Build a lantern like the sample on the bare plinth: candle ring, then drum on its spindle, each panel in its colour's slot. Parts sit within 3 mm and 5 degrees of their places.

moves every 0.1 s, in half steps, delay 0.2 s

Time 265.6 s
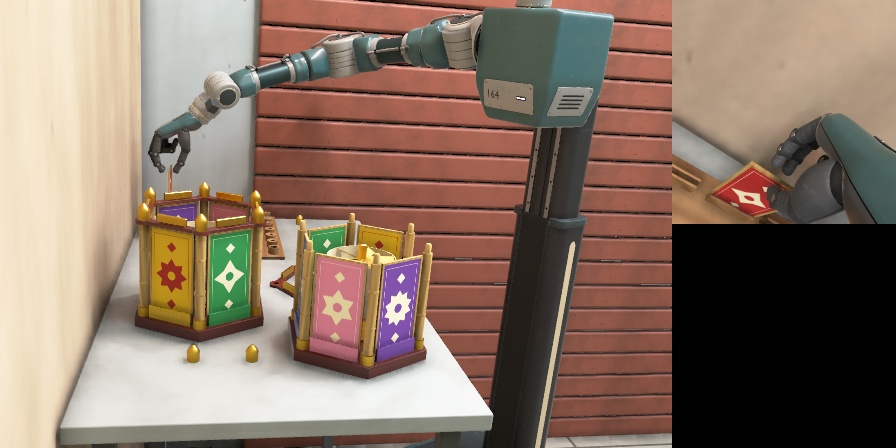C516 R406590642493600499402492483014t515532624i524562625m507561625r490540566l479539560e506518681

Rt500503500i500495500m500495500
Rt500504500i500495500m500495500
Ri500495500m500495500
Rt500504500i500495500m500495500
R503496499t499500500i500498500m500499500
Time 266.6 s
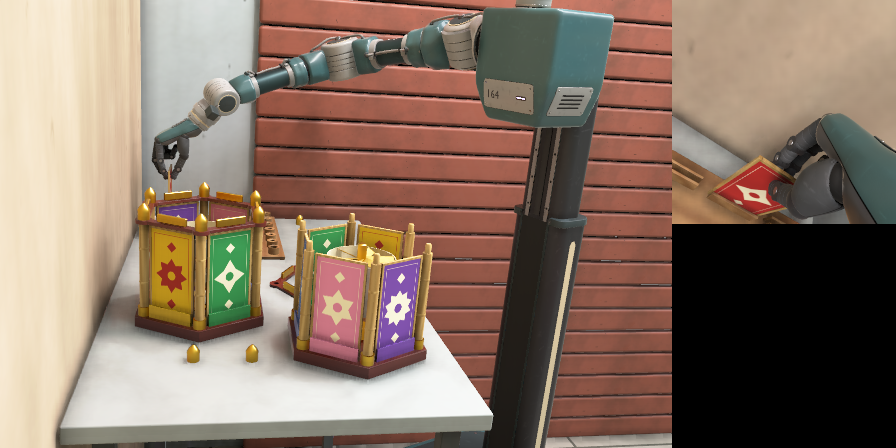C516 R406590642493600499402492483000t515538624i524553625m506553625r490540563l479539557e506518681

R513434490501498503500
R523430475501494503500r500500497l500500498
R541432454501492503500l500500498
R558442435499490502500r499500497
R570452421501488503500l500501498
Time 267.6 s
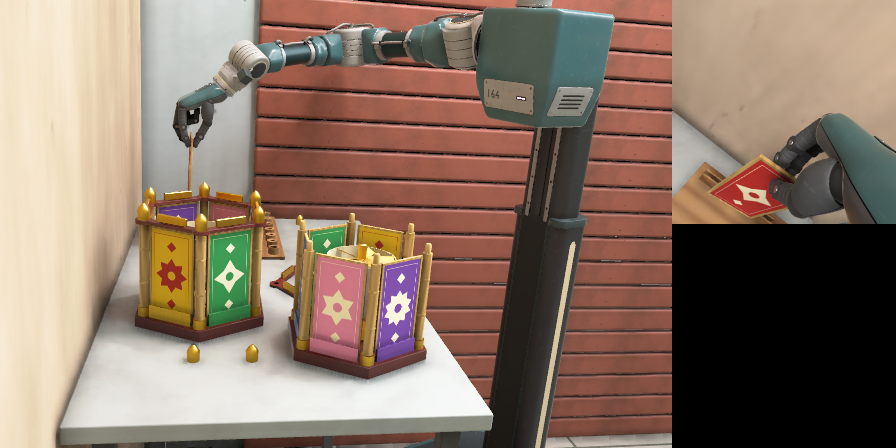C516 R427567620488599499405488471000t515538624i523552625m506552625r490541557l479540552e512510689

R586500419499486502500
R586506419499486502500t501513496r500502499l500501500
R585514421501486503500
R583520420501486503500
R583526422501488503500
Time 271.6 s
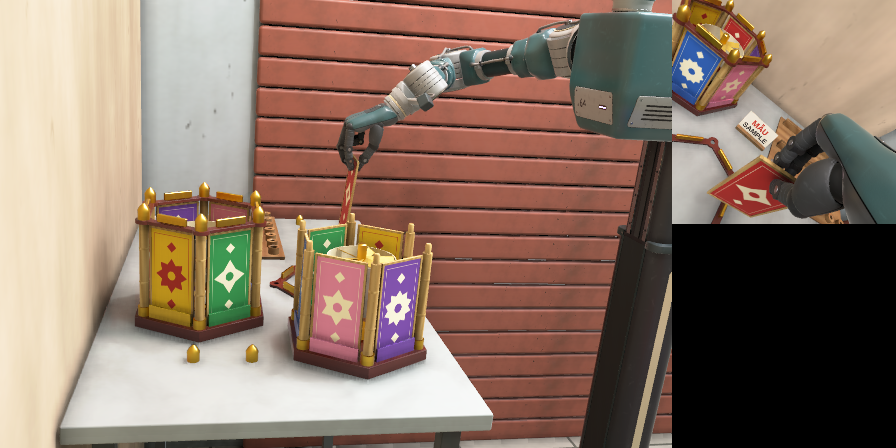C516 R516568593483598503403483484000t514538624i523552625m505552625r490543556l478542551e571522676

R572540426e465540444
R579548440
R582548444
R582542439
R574528423
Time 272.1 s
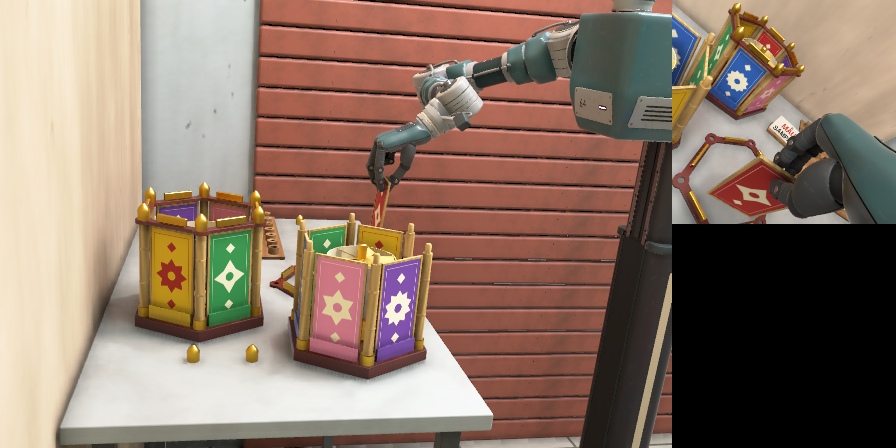C516 R536578574483598503403483484000t514538624i523552625m505552625r490543556l478542551e562534661

R562514409e469546394
R547496398e467534382
R537486396e473524378
R529480395e480518377
R523478393e486510379
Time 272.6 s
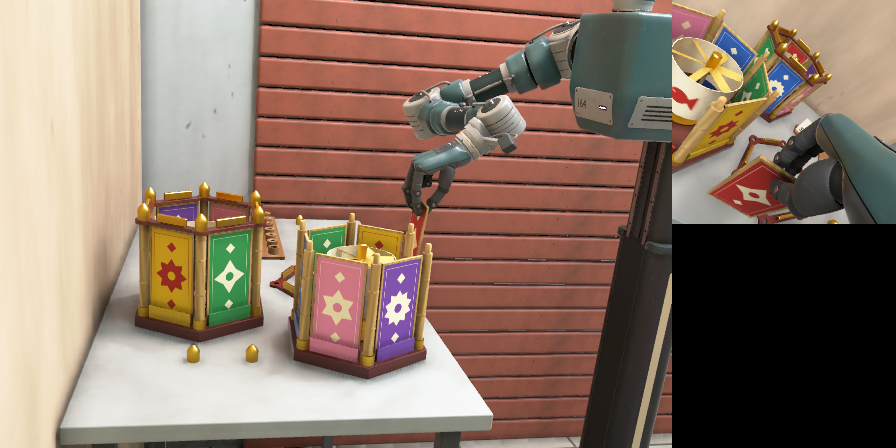C516 R549579550483598503403483484000t514538624i523552625m505552625r490543556l478542551e555545634

R517478392e493502382
R511482392e500496387
R502494397e504494402
R493506408
R484522435
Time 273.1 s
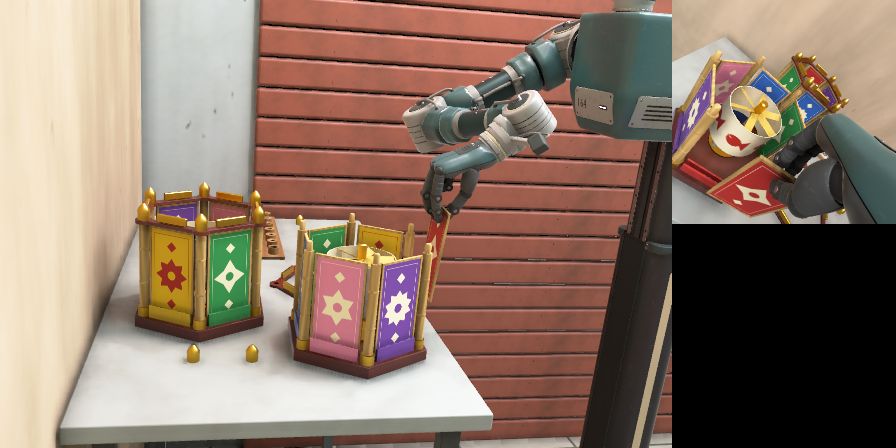C516 R552575523483598503403484484000t514538624i523552625m505552625r490543556l478542551e554546604

R481530462
R487524484
hold
hold
hold
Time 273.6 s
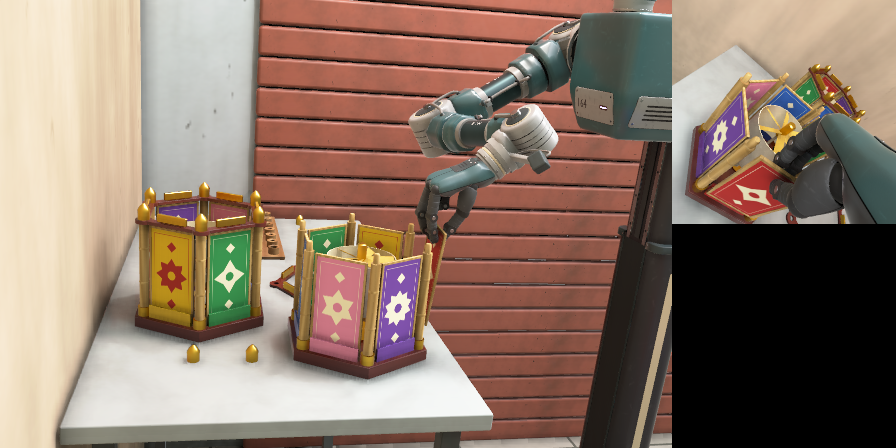C516 R549580516483598503403483484000t514538624i523552625m505552625r490543556l478542551e556547597

hold
Rt502514495m500493496
hold
R502500501
hold
hold
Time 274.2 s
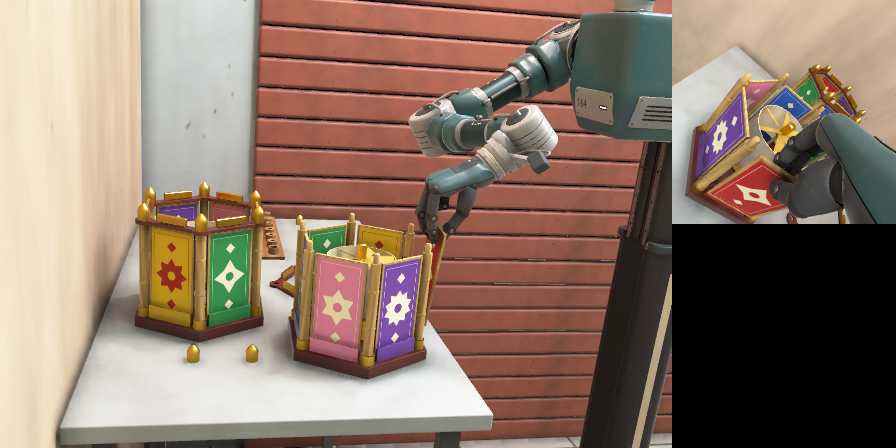C516 R549580516483598503403483484000t515538624i523552625m506552625r490543556l478542551e556547598

hold
R500500500
R494500498502500501500
R490498498
R489498495502500501500
R491498496
R493502497503498499500
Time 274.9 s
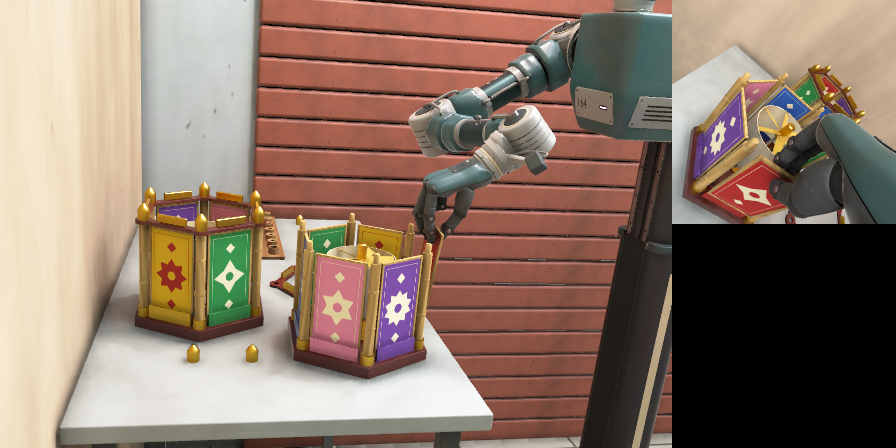C516 R547580516482598504403483484000t515538624i523552625m506552625r490543556l478542551e556546598

R494506498
R498510499
R500510500
R500512500501500498500
R498512499
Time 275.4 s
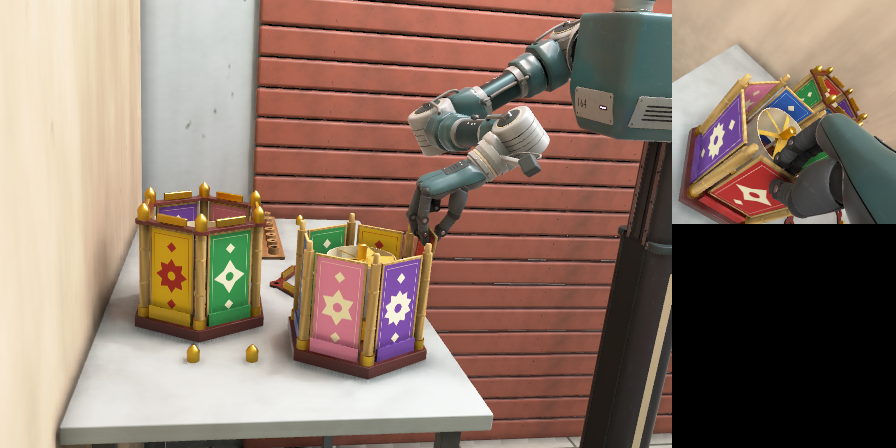C516 R545582515483598505403484483000t515538624i523552625m506552625r490543556l478542551e556546598

R500512500
R500508500496500498500
R500506500495500496500
R496504500493500495500
R492506503496500494500
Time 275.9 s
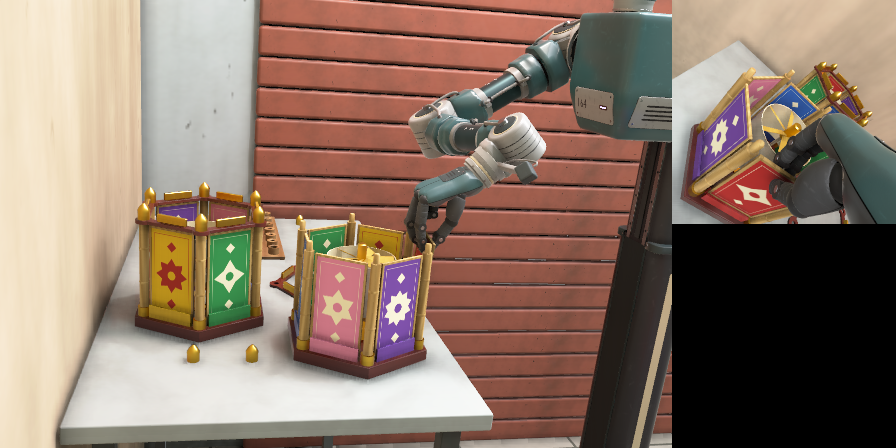C516 R544584515485599504403486483000t515538624i523552625m506552625r490543556l478542551e556548599

R491506505496500494500
R494506504498500495500e495496511
R495508502498500495500
R495510502500500496500
R497512503
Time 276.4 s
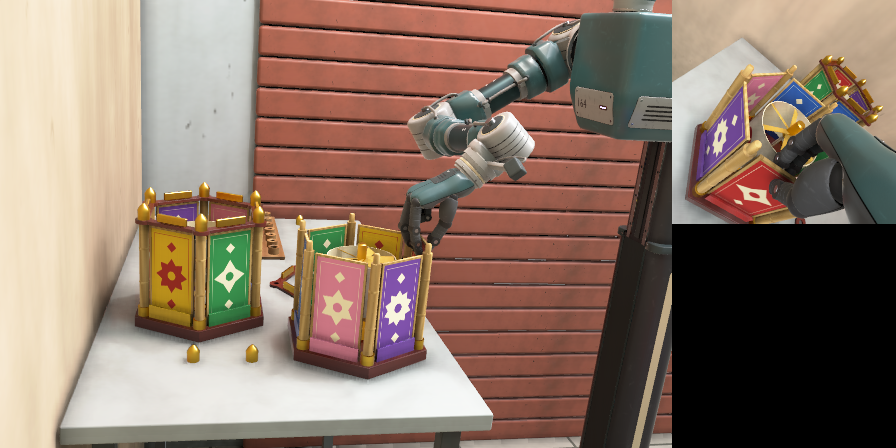C516 R542586516490600501402491483000t515538624i523552625m506552625r490543556l478542551e556548602

R499510502
R502508501
hold
hold
Rt501511496i499495498m500495497
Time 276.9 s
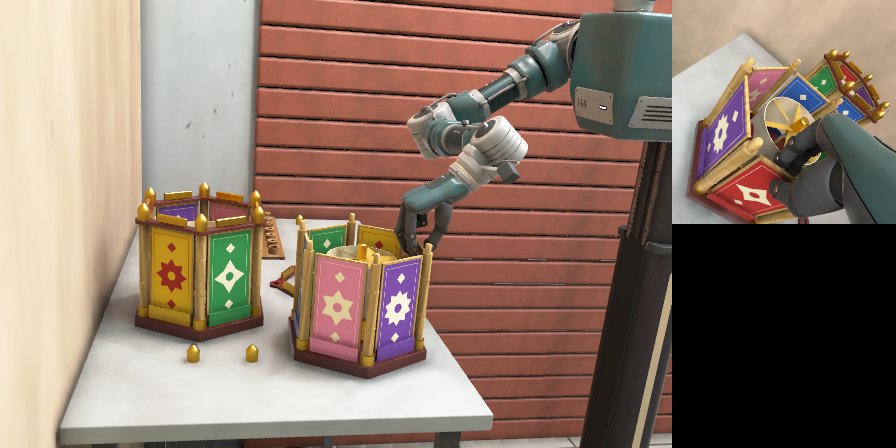C516 R542588517492600501402492483000t515538624i524553625m506552625r490543556l478542551e556549603

Rt500504499i500498499m500498499
R503498499t500499500i500501500m500501500
Rt500499500i500501500
R501496498t500498500i500502500m500502500
R501492498t500498500i500502500m500502500
R503478499t500494500i500507500m500507500r500499501l500499501
R503464499t500490500i500512500m500512500r500499502l500500503
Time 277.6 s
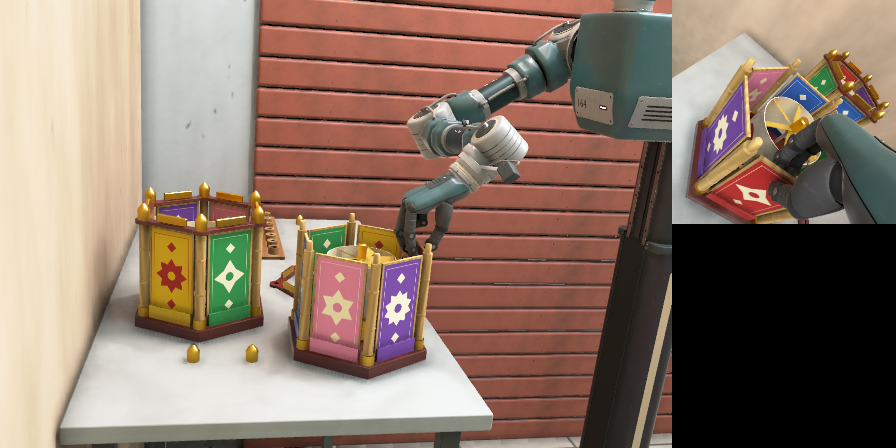C516 R542588517492600501402492483004t515535624i524555625m506555625r490543556l478542551e556548603

R503450499t500492500m500511500r500498506l500499504
R503450499r500499504l501497504
R502466501r500497504l501498505
R502486501i500501500r500498503
Rr500499503
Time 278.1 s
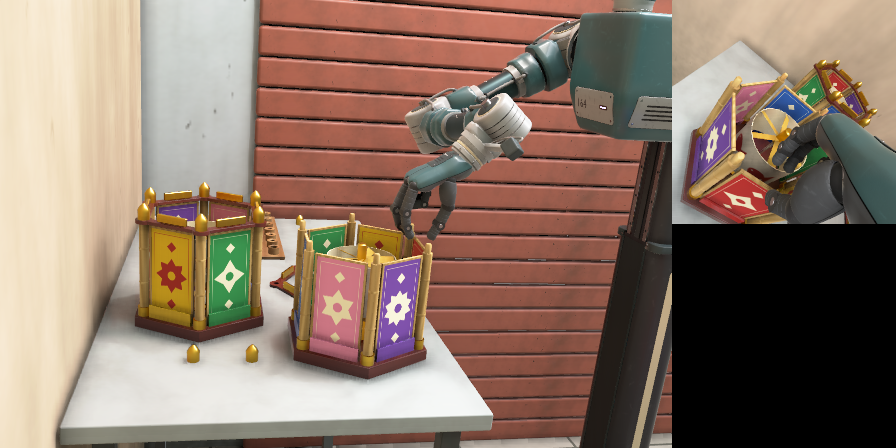C516 R542577517491600501402492483026t515526624i524567625m506567625r490540562l479539557e554545602

R503500499l500500502
Rr500501502
Rt500496501i500506502m500502501r500500502
Rt500485502i499516502m500512502r499499514l501498505
Rt500473501i498529501m499524502r498510539l501500525
Rt501469498i497529498m498528500r496542554l497524545
